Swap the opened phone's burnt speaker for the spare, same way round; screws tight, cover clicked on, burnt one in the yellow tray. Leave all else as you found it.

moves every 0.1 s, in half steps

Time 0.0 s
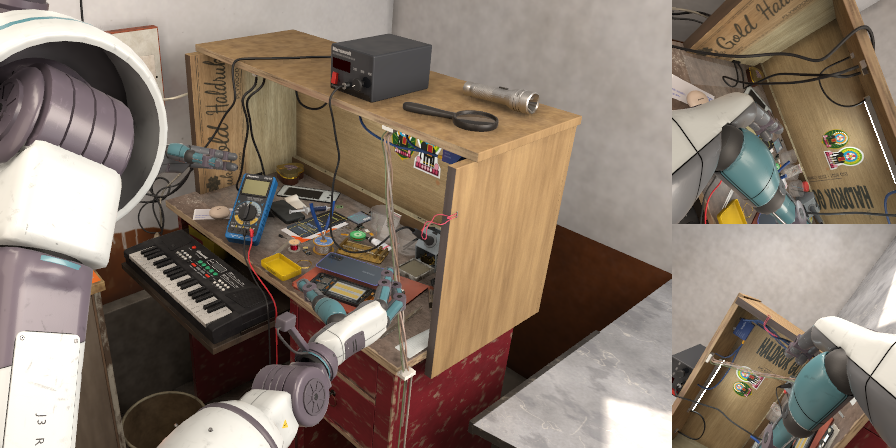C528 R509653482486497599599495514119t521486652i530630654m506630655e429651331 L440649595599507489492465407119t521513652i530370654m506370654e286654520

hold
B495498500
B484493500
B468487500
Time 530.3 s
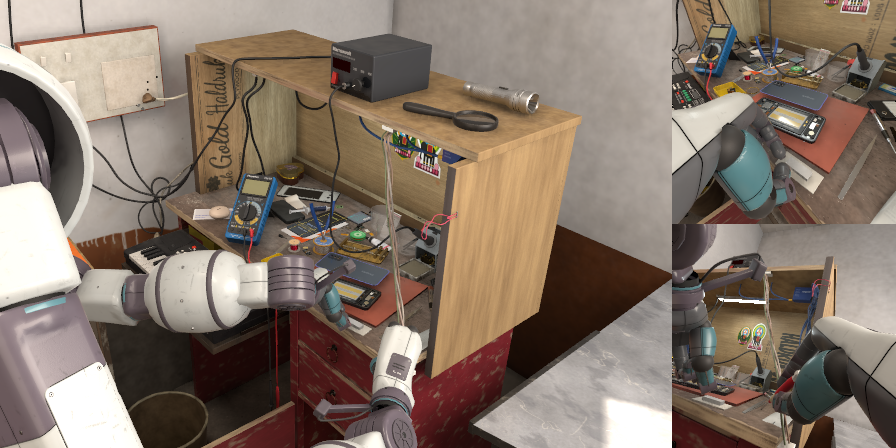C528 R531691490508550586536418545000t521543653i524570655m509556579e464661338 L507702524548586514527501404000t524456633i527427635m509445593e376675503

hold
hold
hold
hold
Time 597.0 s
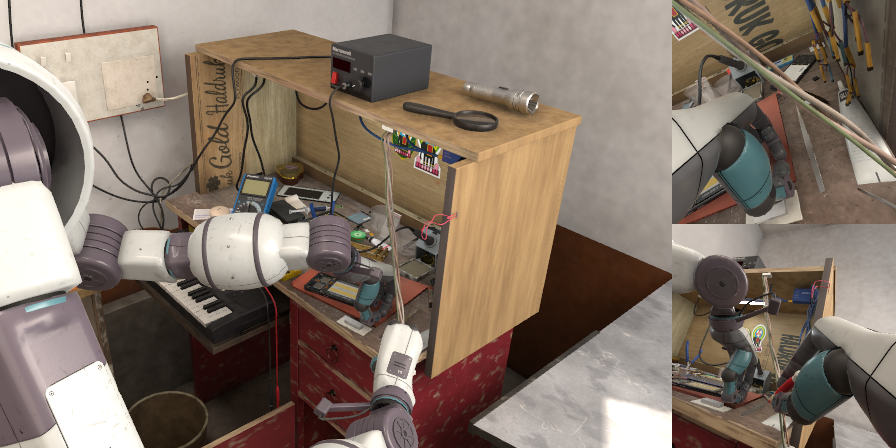C528 R531690490507550586536418544000t522543653i524570655m509556579e464661338 L526708531509599495443501418000t524452633i528431636m508446593e390664520

Lt500496500i501505500
Lt500501500i500501500
Lt500498498i500503498m500500498
Lt501496498i501505498m500501496
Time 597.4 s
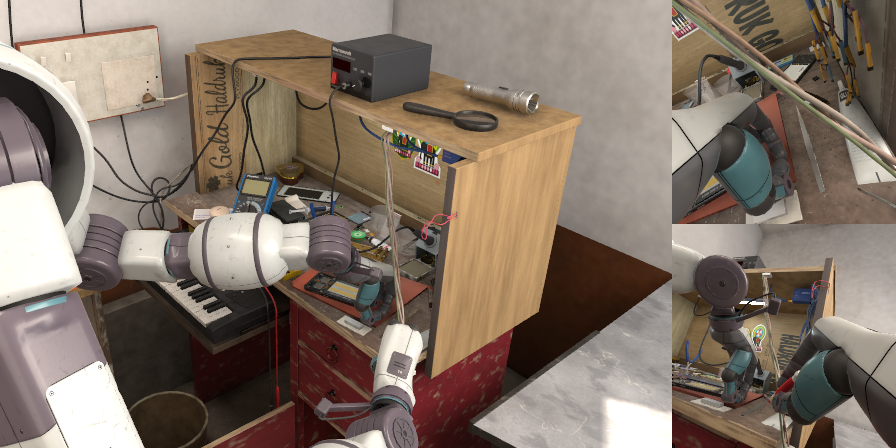C528 R531690490507550586536418544000t522543653i524570655m509556579e464661338 L526708531509599495443501418000t524451633i528433635m508446593e390664520

hold
Lm500500496
L499504498m500500496
Lm500500496
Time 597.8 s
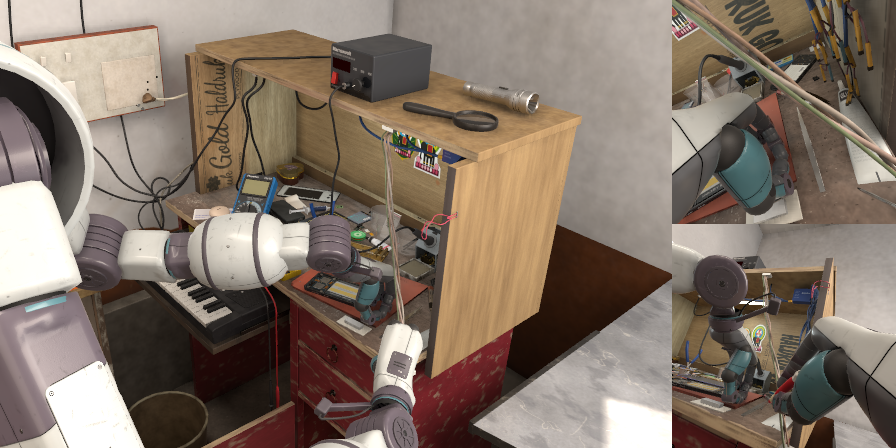C528 R531690490507550586536418544000t522543653i524570655m509556579e464661338 L526708531509599495443501418000t524450633i528434635m508446586e390664520

Lm500500496
Li500504498m500500496
Lm500500496
Lm500500497
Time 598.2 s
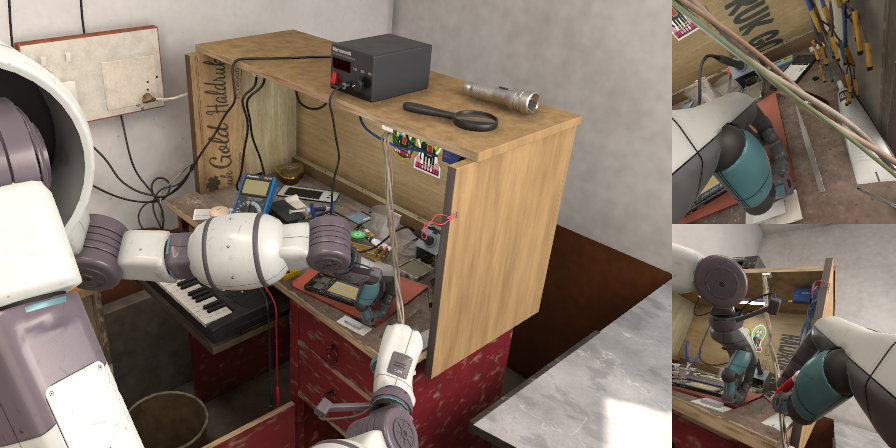C528 R531690490507550586536418544000t522543653i524570655m509556579e464661338 L526708531509599495443501418000t524450633i528434635m508446582e390664520

Lm500499497
hold
L500500500m500498499
L500502500
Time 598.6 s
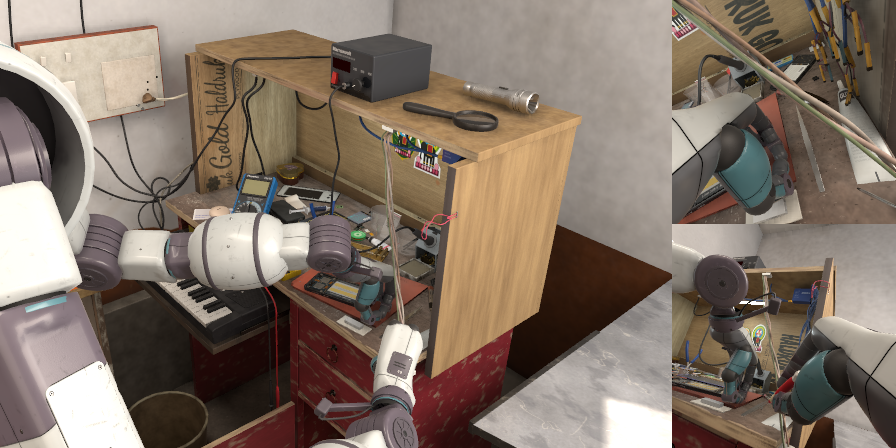C528 R531690490507550586536418544000t522543653i524570655m509556579e464661338 L526708531509599495443501418000t524450633i528434635m508445579e390664520

hold
Lt500498499i500502499
L499500498t500497499i500503499m500500501
L500498500t500498499m500501502
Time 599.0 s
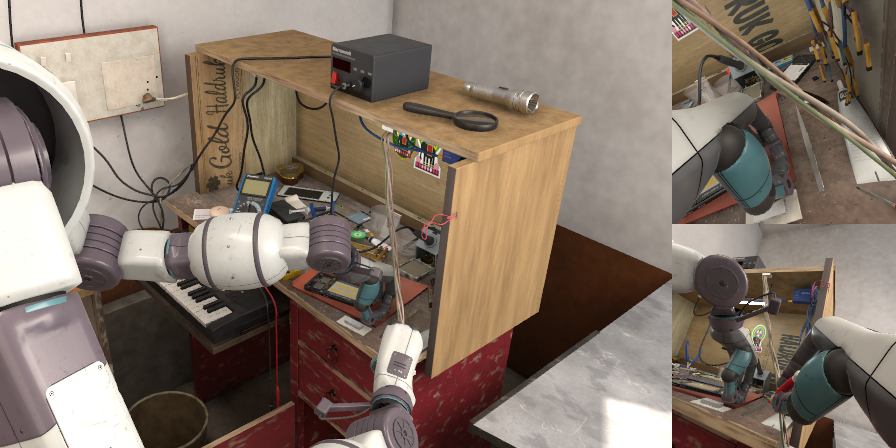C528 R531690490507550586536418544000t522543653i524570655m509556579e464661338 L526708531509599495443501418000t524450633i528434635m508444579e390664520

L500498500i500502499m500501503
L500496500m500501503
L496496501m500500503
L492496503
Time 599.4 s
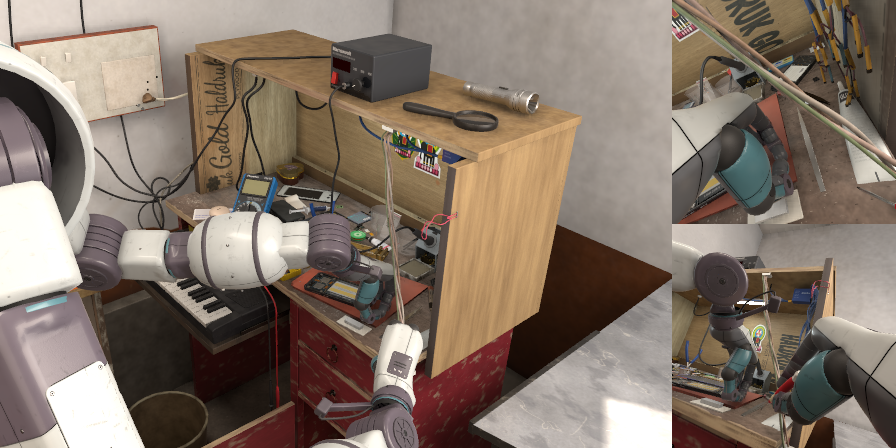C528 R531690490507550586536418544000t522543653i524570655m509556579e464661338 L525707531509599495443501418000t524450633i528434636m508445583e390664520

L487498506m500500502
L485498507
L487498506
hold
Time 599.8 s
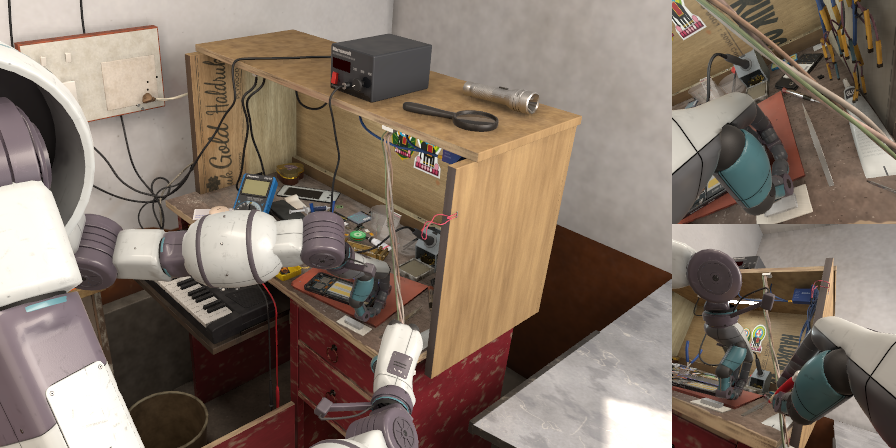C528 R531690490507550586536418544000t522543653i524570655m509556579e464661338 L523706532509599495443501418000t524450633i528434636m509445585e388664521

hold
hold
L500496500498516501500
L500492500498532501500
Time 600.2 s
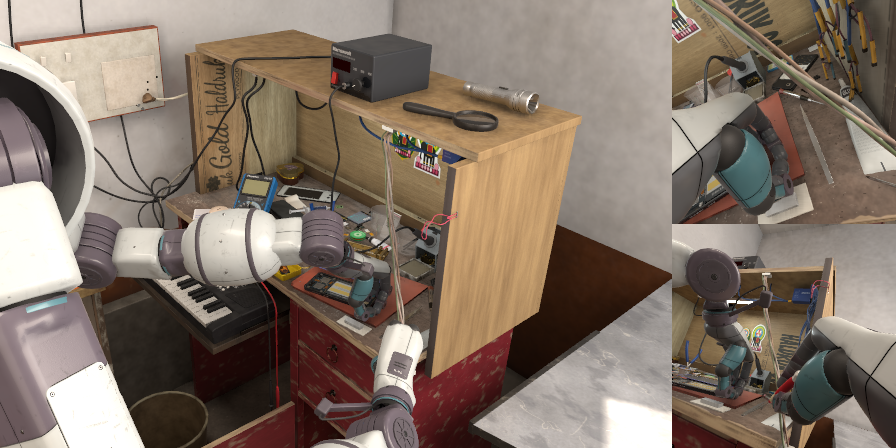C528 R531690490507550586536418544000t522543653i524570655m509556579e464661338 L523706532508599494438500422000t524450633i528434636m509445585e387664522

L499490503501538502500
L503492501505538504500
L504494499509538506500i501503498m500500499e497476543
L505496497512536507500t501497499
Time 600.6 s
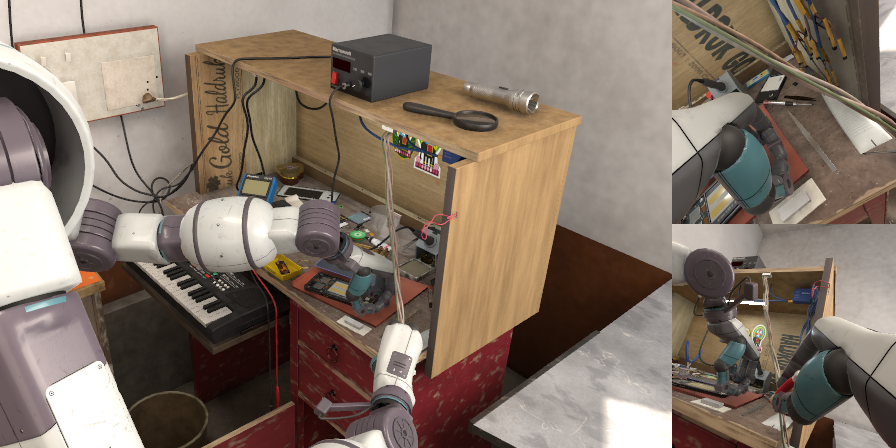C528 R531690490507550586536418544000t522543653i524570655m509556579e464661338 L523704532503600497419501441000t524450633i528434635m509445584e385660530

L501500497514534507500m500499497
L502498496517534508500
L501498497517536508500t500498499i500502499m500500499
L503498498515536509500m500501501
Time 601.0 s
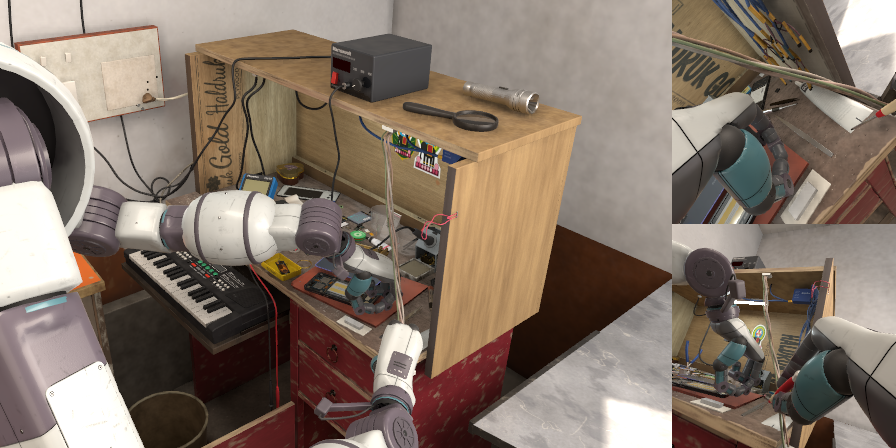C528 R531690490507550586536418544000t522543653i524570655m509556579e464661338 L523704532499600509407502463000t524450633i528434635m509445582e386656536

L502500496514534507500m500501502
L502500496516534506500m500500502
L499502496520530506500m500500502e505476526
L501498497525526505500
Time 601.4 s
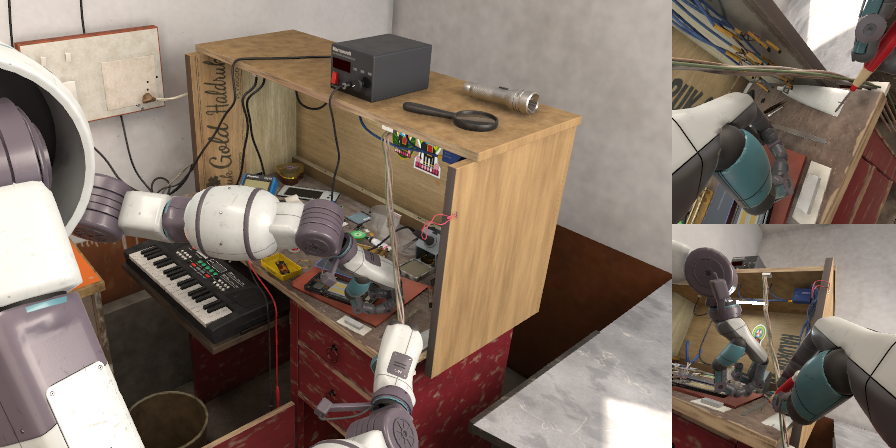C528 R531690490507550586536418544000t522543653i524570655m509556579e464661338 L524704532498597523401501485000t524450633i528434635m509446584e387651541

L501498494528522503500
L500502493533520503500
L500500493534518502500
L498500494533518500500
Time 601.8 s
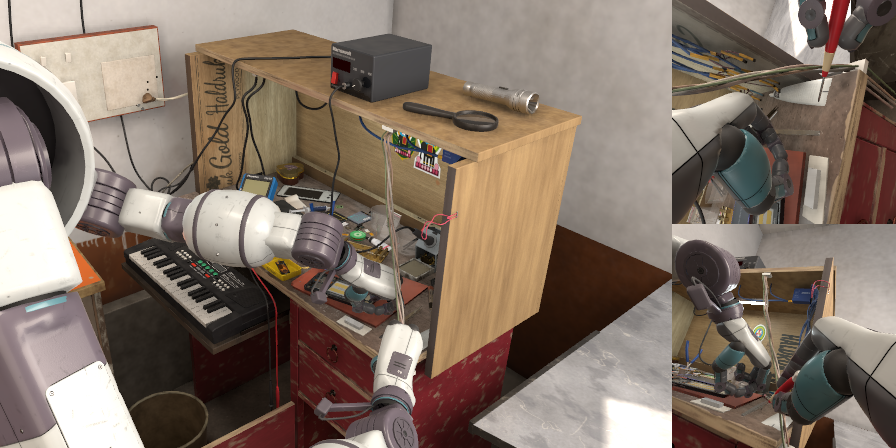C528 R531690490507550586536418544000t522543653i524570655m509556579e464661338 L524703531501589545400501499000t524450633i528434635m509446585e388649543

L499502496533518500500
L498504497536518500500
L499502496535518499500
L497504495534518497500
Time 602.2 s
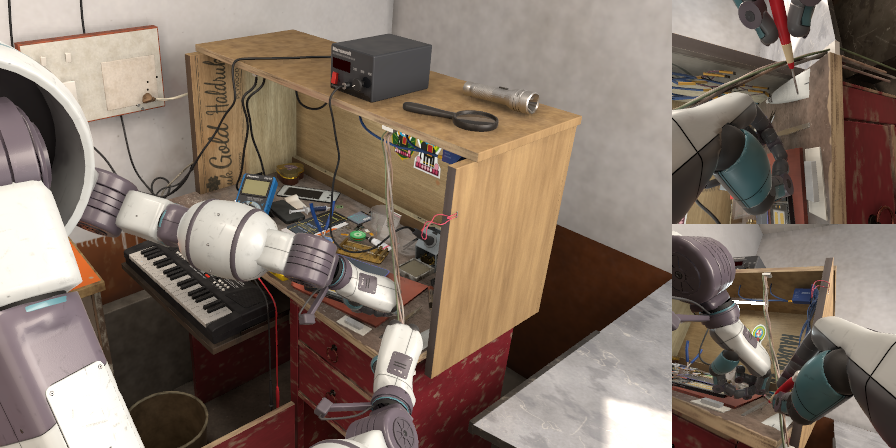C528 R531690490507550586536418544000t522543653i524570655m509556579e464661338 L524703531509576565401501513000t524450633i528434635m509446585e388649543

L498502497534520494500
L498504497533520493500e487498509
L496506498532520491500
L496506498532520491500
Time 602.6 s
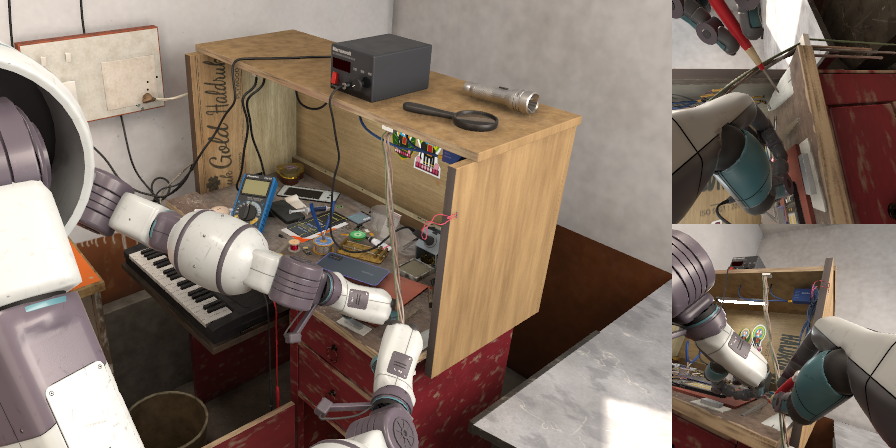C528 R531690490507550586536418544000t522543653i524570655m509556579e464661338 L524703531523558578404501527000t524450633i528434635m509446585e386649545

L495508496532520491500
L498506497532520491500
L497508499526516493500
L499506498517512496500
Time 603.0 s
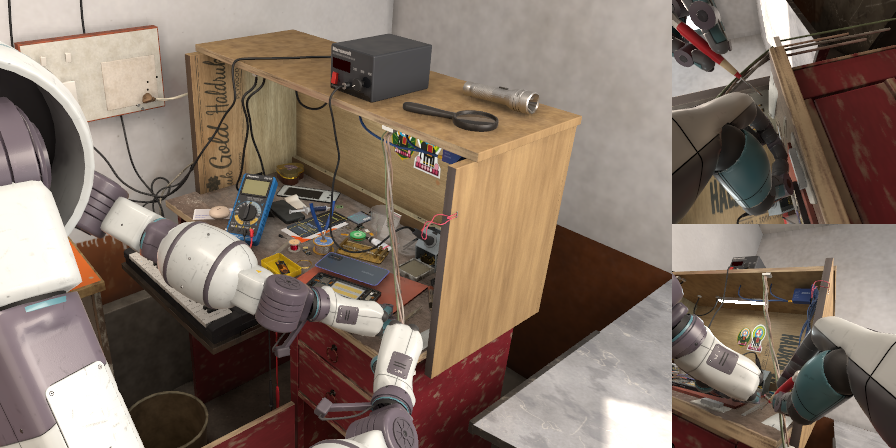C528 R531690490507550586536418544000t522543653i524570655m509556579e464661338 L524704531535540584408500539000t524450633i528434635m509446585e382650545

L499504498508506497500
L500502500e502498503
L500504500
L501502502
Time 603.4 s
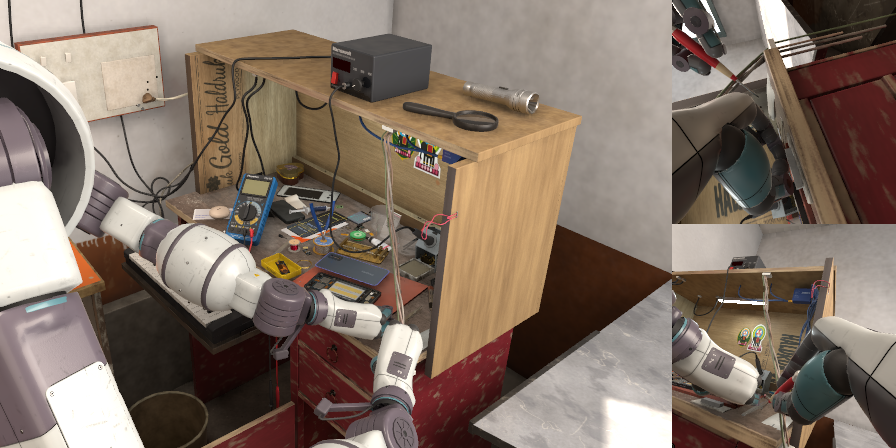C528 R531690490507550586536418544000t522543653i524570655m509556579e464661338 L524704531537538585408500540000t524450633i528434635m509446585e382650546

hold
L500502500
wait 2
Lt500499499i500501499m500500503
Lt501500500i500499500m500501504
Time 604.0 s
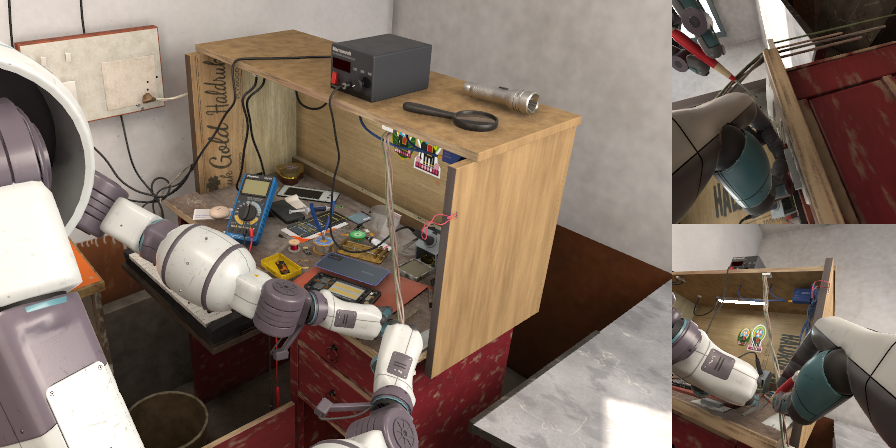C528 R531690490507550586536418544000t522543653i524570655m509556579e464661338 L524704531537538585408500540000t524450633i528434635m509446585e382650546

Lt500502500i500497500m500501504
Lt500505500i499495500m500500503
L500500500t500504500m500500503
Lm500499503
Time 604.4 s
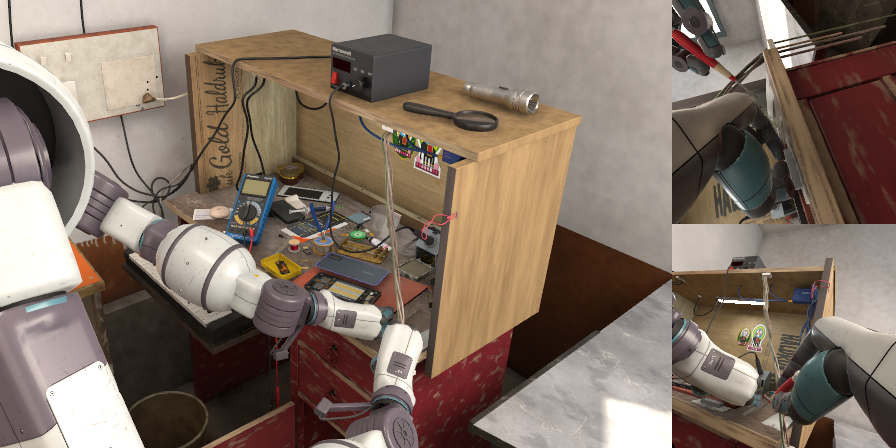C528 R531690490507550586536418544000t522543653i524570655m509556579e464661338 L524704531537538585408500540000t524454633i527429635m509446590e382650546

Li500499500
hold
hold
hold
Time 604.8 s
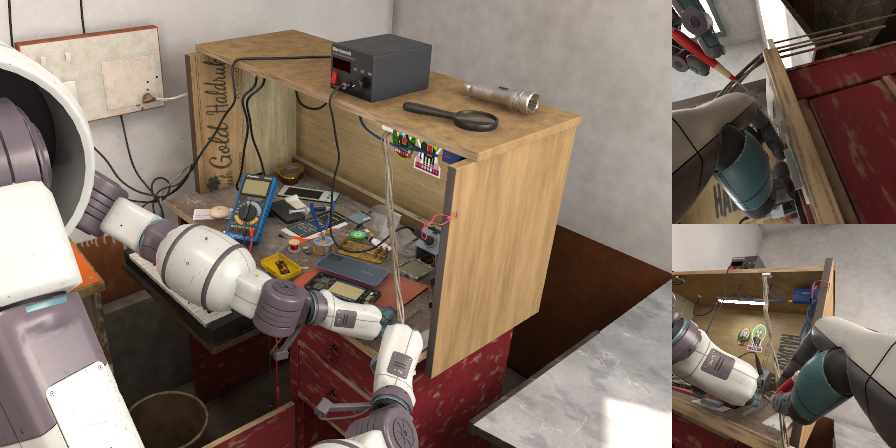C528 R531690490507550586536418544000t522543653i524570655m509556579e464661338 L524704531537538585408500540000t524455633i527428635m509446592e382650546

hold
hold
hold
L500496500
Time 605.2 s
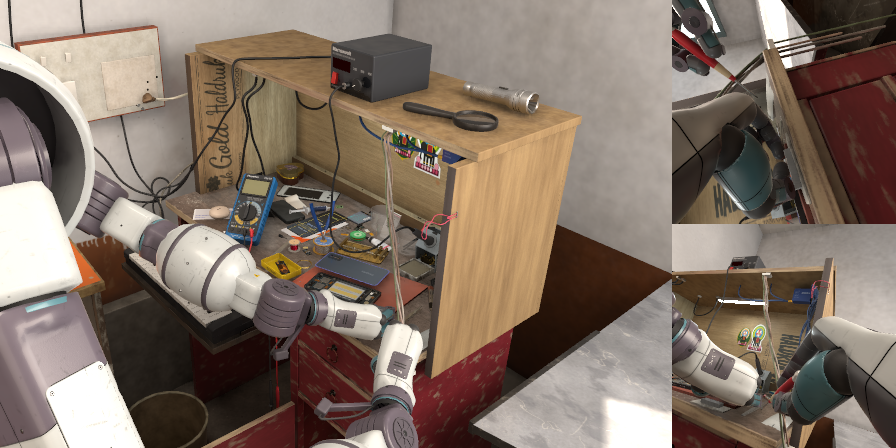C528 R531690490507550586536418544000t522543653i524570655m509556579e464661338 L524704531537538585408500540000t524455633i527428635m509446592e382650546

L500490500
L500486500497498502500
L501484502491496504500
L503476508480492506500
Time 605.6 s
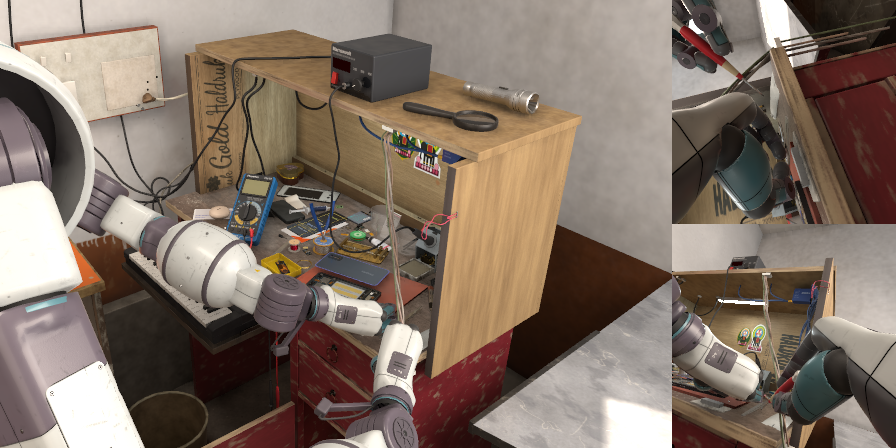C528 R531690490507550586536418544000t522543653i524570655m509556579e464661338 L524702531536541584408500539000t524455633i527428635m509446592e382649546

L504470517470490505500m500500501
L502464537472494497500
L501464557480502484500
L506462561483508473500e452484533
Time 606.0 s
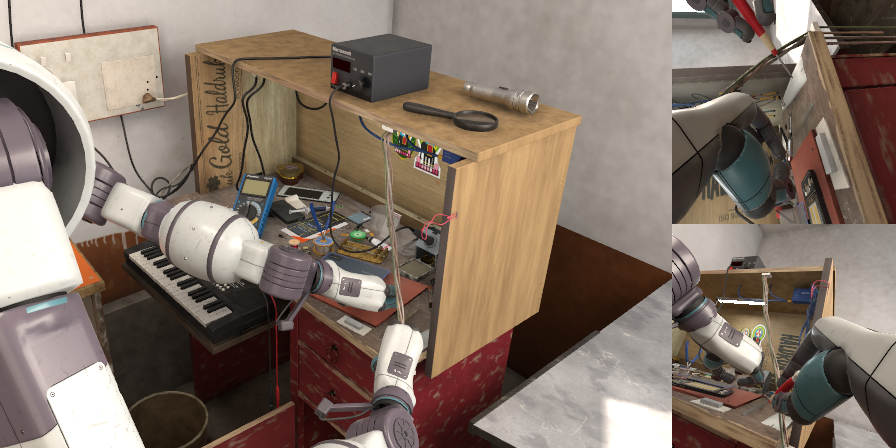C528 R531690490507550586536418544000t522543653i524570655m509556579e464661338 L525696538534554577407509535000t524455633i527428635m509446593e379646551

L518458550480512465500
L533452540477512460500
L541456533476512459500
L550460529478512459500
